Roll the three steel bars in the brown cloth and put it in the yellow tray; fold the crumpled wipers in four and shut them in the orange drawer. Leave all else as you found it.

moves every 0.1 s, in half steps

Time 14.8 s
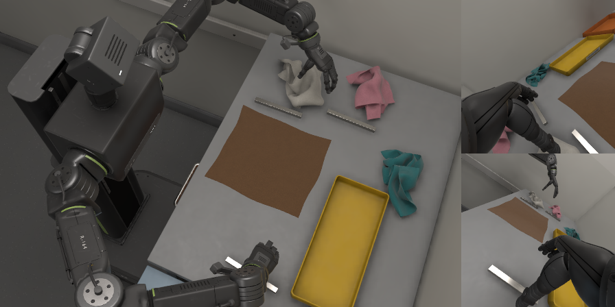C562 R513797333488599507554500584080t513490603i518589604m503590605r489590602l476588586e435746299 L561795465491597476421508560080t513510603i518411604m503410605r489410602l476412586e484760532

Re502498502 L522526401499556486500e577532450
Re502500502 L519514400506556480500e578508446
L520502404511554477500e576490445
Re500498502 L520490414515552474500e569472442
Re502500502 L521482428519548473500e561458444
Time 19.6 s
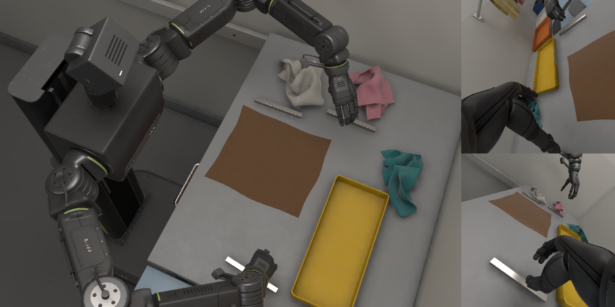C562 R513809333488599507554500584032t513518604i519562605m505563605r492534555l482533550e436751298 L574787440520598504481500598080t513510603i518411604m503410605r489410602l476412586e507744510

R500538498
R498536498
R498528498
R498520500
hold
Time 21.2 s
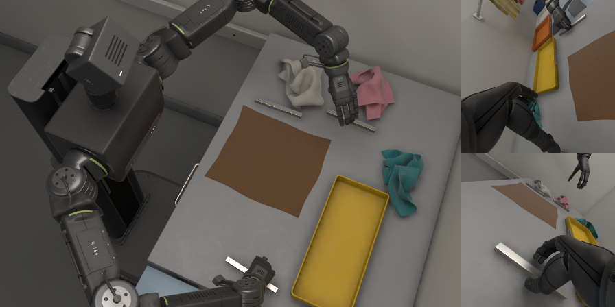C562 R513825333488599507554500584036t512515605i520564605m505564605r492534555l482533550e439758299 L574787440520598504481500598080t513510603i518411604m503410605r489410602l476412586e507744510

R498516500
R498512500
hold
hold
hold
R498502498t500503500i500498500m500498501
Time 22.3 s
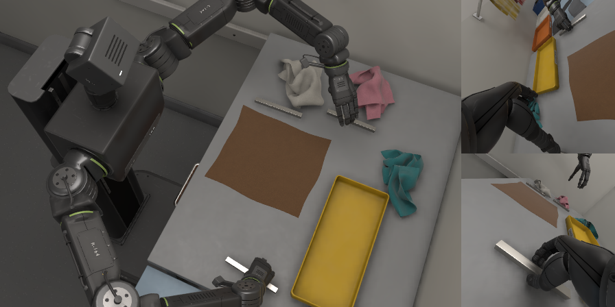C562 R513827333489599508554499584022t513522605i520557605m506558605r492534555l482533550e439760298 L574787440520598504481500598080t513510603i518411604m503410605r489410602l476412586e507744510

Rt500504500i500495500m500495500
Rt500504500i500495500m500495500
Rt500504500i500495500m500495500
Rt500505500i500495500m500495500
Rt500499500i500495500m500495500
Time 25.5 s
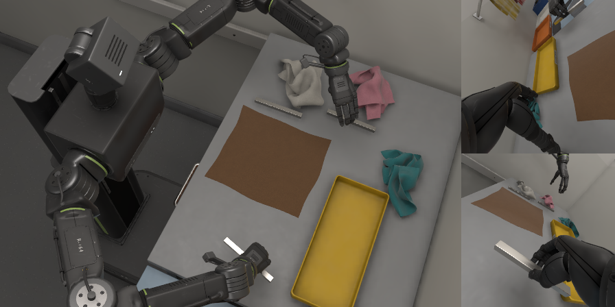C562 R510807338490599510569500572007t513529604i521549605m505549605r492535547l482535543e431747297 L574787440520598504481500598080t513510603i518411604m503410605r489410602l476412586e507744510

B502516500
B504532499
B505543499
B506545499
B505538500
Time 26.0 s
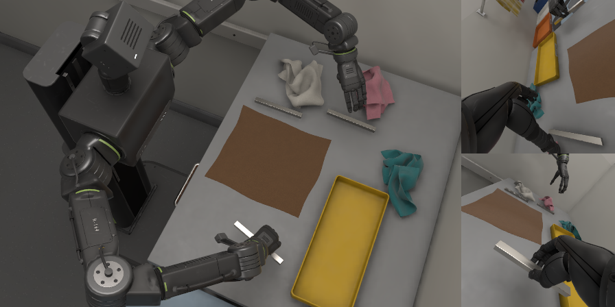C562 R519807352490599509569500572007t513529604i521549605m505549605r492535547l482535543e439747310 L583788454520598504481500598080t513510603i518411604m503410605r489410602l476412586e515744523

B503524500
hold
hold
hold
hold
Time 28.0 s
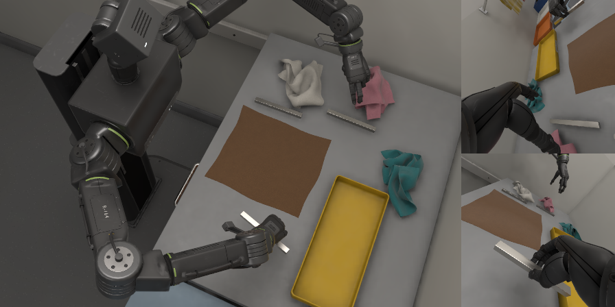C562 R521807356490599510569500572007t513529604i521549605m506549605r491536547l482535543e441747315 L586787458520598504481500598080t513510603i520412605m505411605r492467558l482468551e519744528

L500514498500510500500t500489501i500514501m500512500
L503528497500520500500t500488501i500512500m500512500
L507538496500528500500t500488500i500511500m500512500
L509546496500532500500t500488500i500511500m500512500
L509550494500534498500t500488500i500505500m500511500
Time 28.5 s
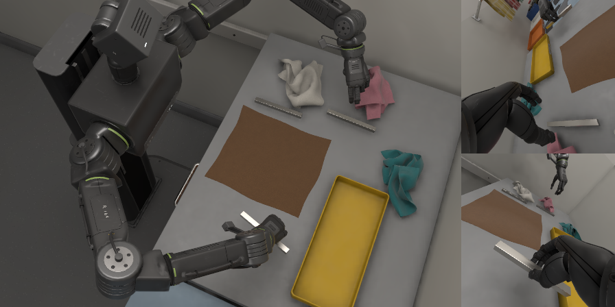C562 R521807356490599510569500572007t513529604i521549605m506549605r491536547l482535543e441747315 L587792458520598502491499600054t513495605i520430605m505427605r492466556l482467550e521747526

L507552494500534498500t500495500i500505500m500505500
L507552494500534498500t500496500m500504500
L507550494500534500500t500501500i500501500m500501500
Rt508540473i495477487 L509550494500534500500t500490499i500505499m500506499r500500499l500500499
L509550494500534500500t500499500i500501500m500501500r500501500l501500500
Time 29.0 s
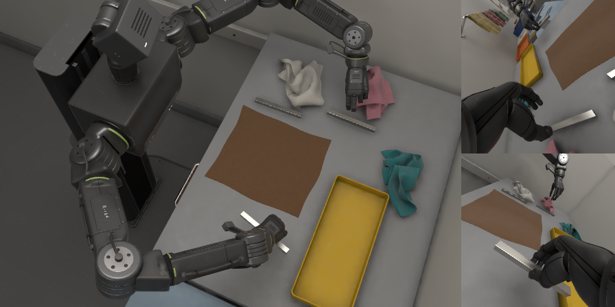C562 R521807356490599510569500572007t513529604i520549605m506549605r491536547l482535543e441747315 L589803456520598497517500599037t513486605i520436605m505436605r492466555l482467550e525753521

L509552494500536498500t500492499i500504499m500504499r500500499e527528455
L509550494500536498500t500503500i500498500m500498500r500500501e526524451
L509550494500534498500t500502500
L507542496500528500500
L503532497500522500500
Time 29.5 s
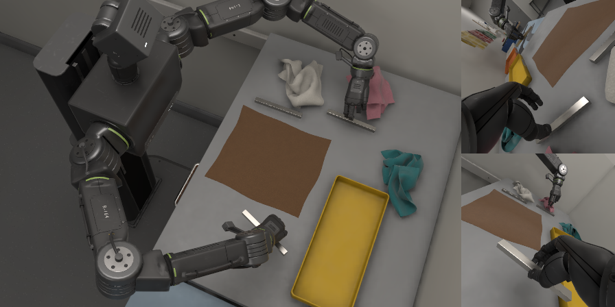C562 R521807356490599510569500572007t514529604i519549605m506549604r491536547l482535543e441747315 L591813455519598492539500592035t513484604i520437605m505436605r492466556l483467550e530758513

L502520498500514500500
hold
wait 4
Rt506541473m498480487
L497498503
hold
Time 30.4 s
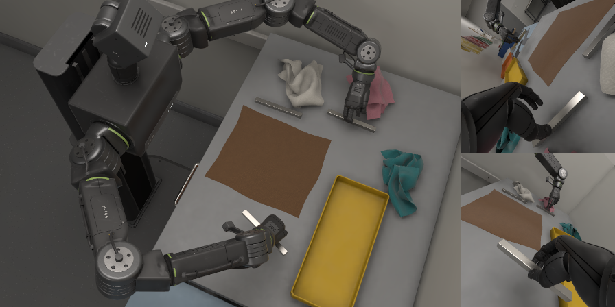C562 R521807356490599510569500572007t514529604i519549605m505549604r491536547l482535543e441747315 L592816454519598491545500589036t513485604i520436605m505436605r492466556l483467550e531760510

hold
hold
Rt505540473 L500504500
L502514502
L504528501500498500500
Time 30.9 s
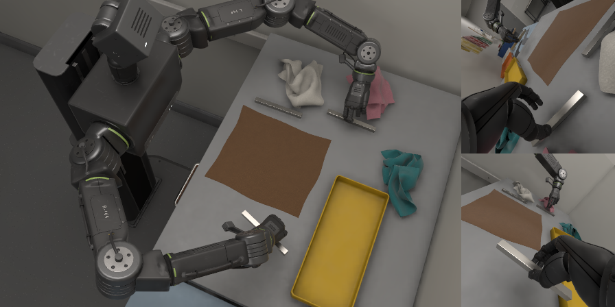C562 R521807356490599510569500572007t513529604i519549605m505549604r491536547l482535543e441747315 L592817455519598491545500589036t513485604i520436605m505436605r492466556l483467550e531760510

L506538501
L506540499
L504536499
L502528500
L498522502
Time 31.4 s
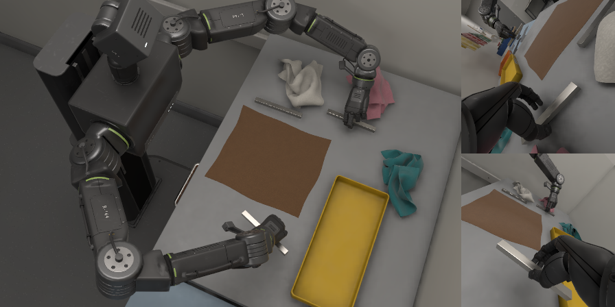C562 R521807356490599510569500572007t513529604i519549605m505549604r491536547l482535543e441747315 L594824455518598491544500590036t513485604i520436605m505436605r492466556l483467550e532764507

L498516500
L496512501
hold
hold
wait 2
Rt505540474 Lt500495500i500504500m500504500
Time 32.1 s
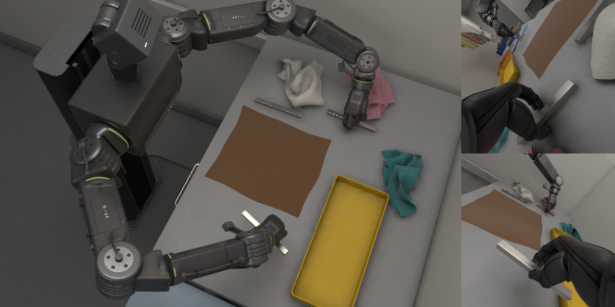C562 R521807356490599510569500572007t513529604i519549605m505549604r491536547l482535543e441747315 L594827455519598491544500590036t513485604i520436605m505436605r492466556l483467550e532766507

hold
Lt500495500i500504500m500504500
Lt500496500i500504500m500504500
Lt500496500i500504500m500504500
Li500504500m500504500
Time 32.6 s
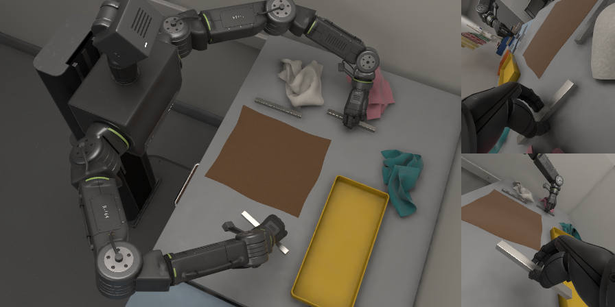C562 R521807356490599510569500572007t512529604i519549605m505549604r491536547l482535543e441747315 L594827455519598491544500590025t513479604i520441605m505441605r492466556l483467550e532766507

Lt500496500i500504500m500504500
Lt500496500i500504500m500504500
Li500504500m500504500
Lt500496500i500504500m500504500
Lt500496500i500504500m500504500
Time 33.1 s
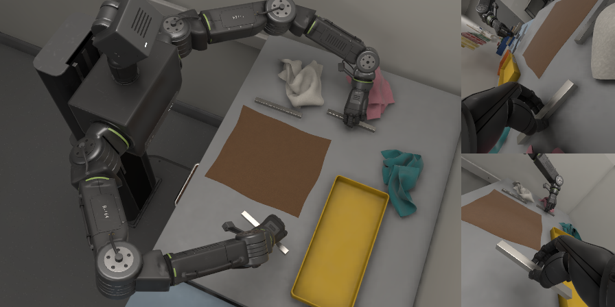C562 R521807356490599510569500572007t512529604i519549605m505549604r491536547l482535543e441747315 L594827455519598491544500590014t513474605i520447605m505448605r492466556l483467550e532766507

Lt500501500i500504500m500504500
Li500505500m500499500
Lt501489497i500504499m500504498r500500499
Lt503471487i498511495m499511494r500500498l500500498
Lt506458475i497518490m499519489r500500497
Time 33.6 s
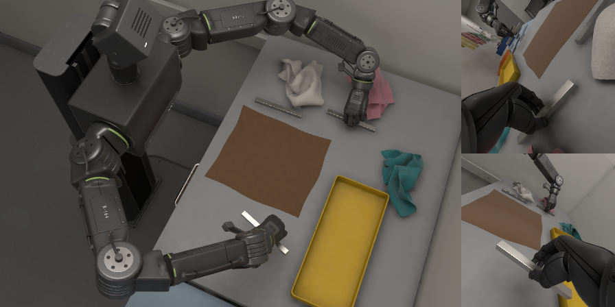C562 R521807356490599510569500572007t512529604i519549605m505549604r491536547l482535543e441747315 L594826455519598491544500590009t513472604i520450605m505450605r492466555l483467550e532765507

Lt507458472i496521489m498521488l500500498
Li498522489r500500498l500500498
Lt506461473i500523488r500500498
Lr500500498l501500498
Lr500500498
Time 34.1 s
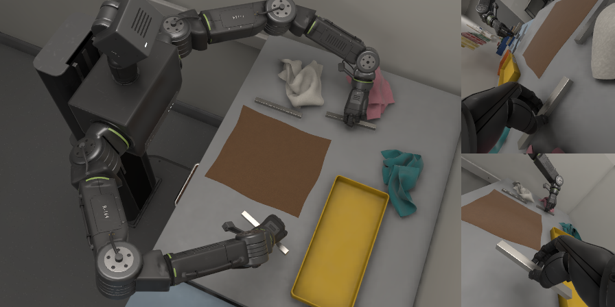C562 R521807356490599510569500572007t512529604i519549605m505549604r491536547l482535543e441747315 L594827455519598491544500590007t515470604i519449605m506451604r492467552l483467546e532766507

Lr500500498l500500498
hold
L496496501t503461474r500500498l500500498
L496488501
L496478499
L496464499r500499499l500499499
R498496502 L491458496500498500500e499474506
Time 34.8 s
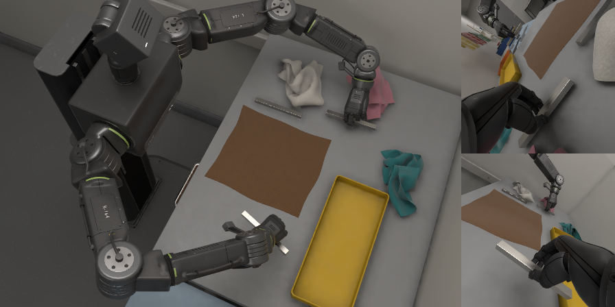C562 R522807356490599510569500572007t512529604i519549605m505549604r491536547l482535543e441747315 L594824455519598491544500590007t515470604i520450605m506451605r492467549l482467544e532764507

R501496504500502500500 L484454493500496500500
R503496505500508500500 L477458487500488500500
R503498505500516500500 L471462482500478500500m498520487r499499499l500499499
R504498507500522500500 L464468477500468500500
R502496508500524500500 L457470473500464500500
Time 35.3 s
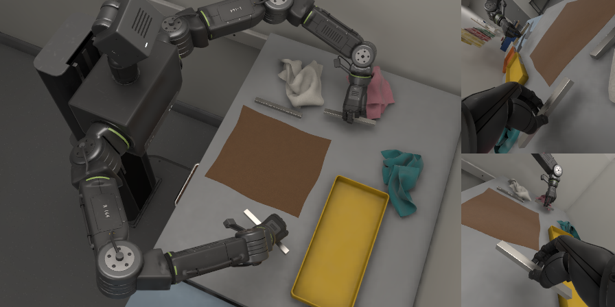C562 R522808357490599510573500569007t512529604i519549605m505549604r491536547l482535543e442746315 L591818453519598493537500593007t514470604i520450605m505451605r492465548l482465543e530759513

R504496507500526498500 L452474469500462500500
R504496507500526500500 L450474468498462498500t503461474r500499499
R506496507500528498500e503490503 L450474468498460498500
R506496509500526500500e503492503 L450474468498460500500
R506496509500526500500e505496503 L450474468498460500500
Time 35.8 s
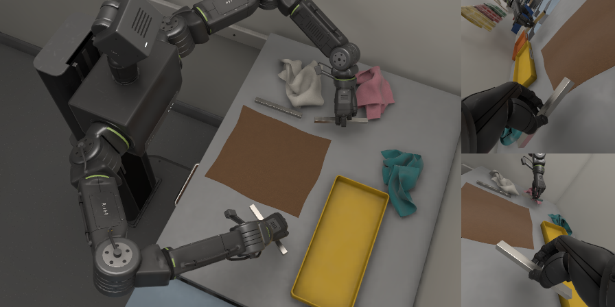C562 R524807358493599512585500553007t512529604i519549605m505549604r491536547l482535543e441743316 L581813446521598499509499600007t514470604i520450605m504451604r491464547l482465542e525753521

R506496509500526500500e505494503 L450476468498462500500
R506498509500528500500e504498501 L450478466498462500500e491472506
R506498507500528498500e502500502 L452480466498462500500e496480501
R504498509500526498500e504500501 L455484465498462500500e499488496
R504496507500526498500e505498503 L460488466498460500500e504494491
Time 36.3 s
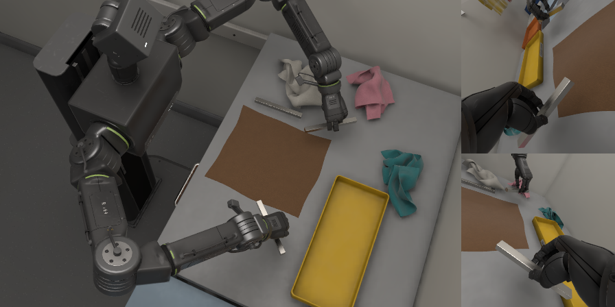C562 R526807360494599513592500539007t512529604i519549605m505549604r491536547l482535543e441742316 L573810441521598504486499599007t514470604i520450605m504451604r491464547l482465542e523747523

R504496507500526500500e504500501 L464492465498460500500e509496484
R504496507500526500500e504502501 L466496465500460500500
R504498507500526500500e507498503 L468498464500460500500
R504496507500526498500e510492506 L468500464500460500500
R503496505500526498500e510486508 L468500464498460500500t503461475
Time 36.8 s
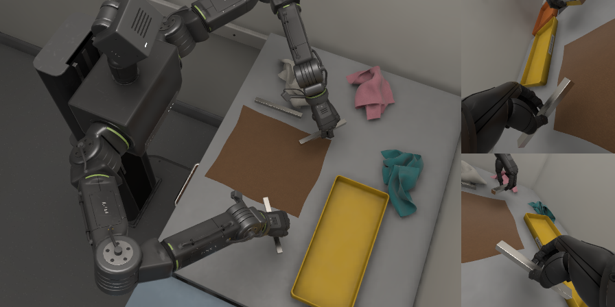C562 R527807361497599513598500522007t512529604i519549605m505549604r491536547l482535543e442742317 L567809434519598509460499592007t514470604i520450605m504451604r491464547l482465542e525746519

R502496508500526500500 L468500464498460500500
R502498508500526500500 L470500464498460498500
R503498505500526500500 L470500464500460498500
R503498505500526500500 L470500464500462498500
R503496505500524500500 L470500464500460500500
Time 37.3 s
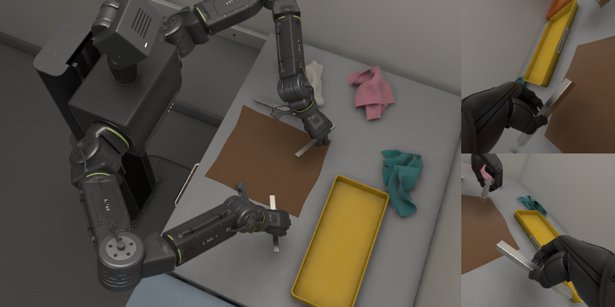C562 R528807362500599514600500502007t512529604i519549605m505549604r491536547l482535543e444740318 L561810427516598514435500576007t513470604i520450605m504451604r491464547l482465542e529745511

R502496508500524500500 L468500466500460500500
R502496508500526498500 L468500466500460500500e518486431
R502498508500526498500 L468500466500462498500e514480425
R504498507500526498500 L470500466500462498500e512480424
R503496505500524500500t505540475 L472500467500464500500e510486424
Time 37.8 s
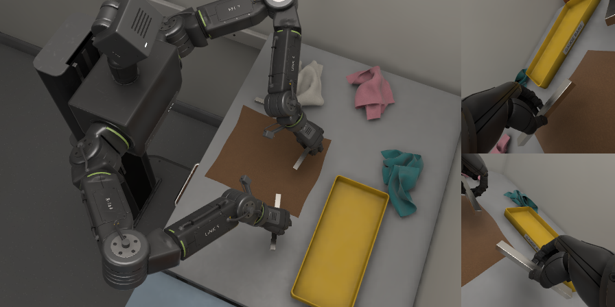C562 R529807363502599514599500487007t512529604i519549605m505549604r491536547l482535543e446739319 L555811421512598517419500558007t513470604i520450605m504450604r491464547l482465542e532742498

R503496505500520500500 L476500473500470500500e506486435
R501496504500514500500 L482500482500478500500e502486452
hold
hold
hold
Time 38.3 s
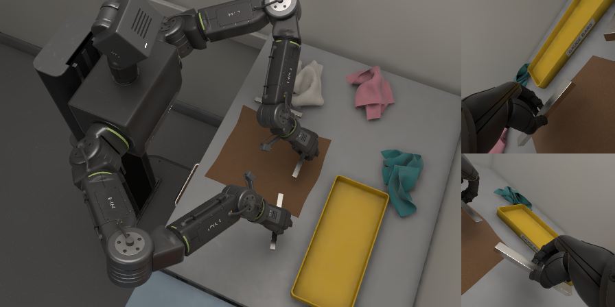C562 R530807364504599514597500476007t511529604i519548605m505549604r491536547l482535543e448739320 L552811416509598519410500544007t513470604i520450605m504450604r491464547l482465542e533740489

hold
hold
hold
B499500500
B491500500
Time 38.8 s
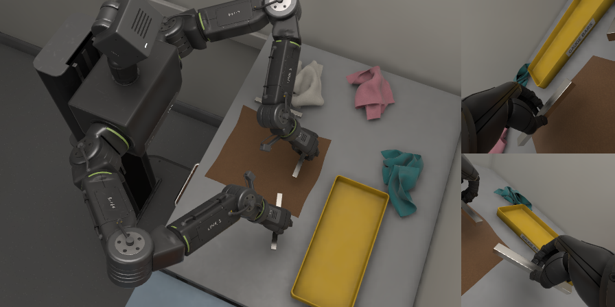C562 R530807364504599513597500476007t510529604i519548604m505549604r491536547l482535543e448739320 L552811416509598519410500543007t513470604i520450605m504450604r491464547l482465542e533740489

B477500500
Rt508540474i496478488 B461500499
B449500499
B444500498
Rt509540474i495480489 B445500499
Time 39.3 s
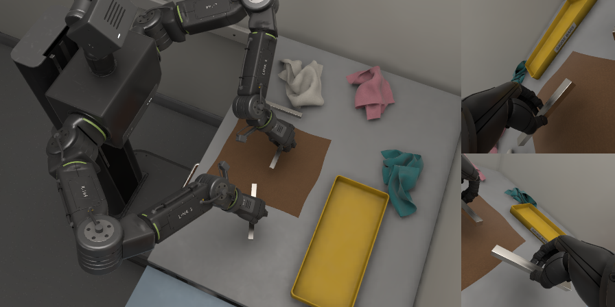C562 R511807372504599513597499476007t509529604i521547604m505550604r491536547l482535543e429739328 L533810424510598519410500544007t513470604i520450605m504450604r491464547l482465542e515739497

R504502499 B454500499
B468500499
B485500499
hold
Rt511540474m498478486
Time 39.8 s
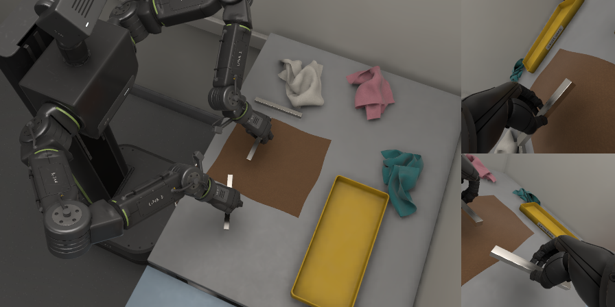C562 R498807377504599513597500475007t509529604i521547604m506550605r491536547l482535543e417739334 L520811429509598519410500544007t513470604i520450605m504450604r491464547l482465542e502740502

hold
hold
hold
hold
hold
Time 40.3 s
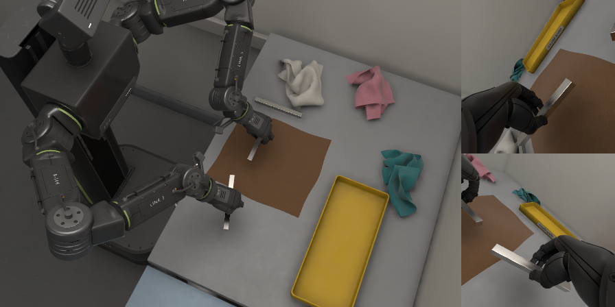C562 R498807377504599513597500476007t511529604i521547604m506550604r491536547l482535543e416739334 L520811429509598519410500544007t513470604i520450605m504450604r491464547l482465542e502740502

Lt503461475m499521487
hold
hold
L498506498
L501516496
